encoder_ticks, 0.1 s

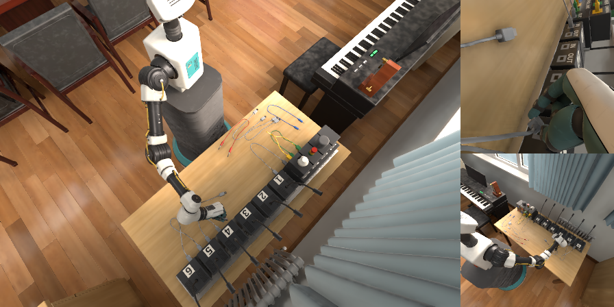R joints 30 42 70 78 -73 -108, 565 -459 52, 56 -11 -82, 18 98 0, 0, tips -4 40 120, 19 52 123, 7 45 62, -10 43 56, -22 42 51. Torso joints 325. Base. Camera 650 -502 1199, -20 28 -94, 81 58 0
2387,2524,2840,2934,1218,825,0,-4,40,120,19,52,123,7,45,62,-10,43,56,-22,42,51,325,0,0,2048

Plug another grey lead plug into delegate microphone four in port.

2376,2529,2853,2938,1223,831,0,16,62,113,20,34,114,7,45,63,-10,43,56,-21,42,51,325,0,0,2048
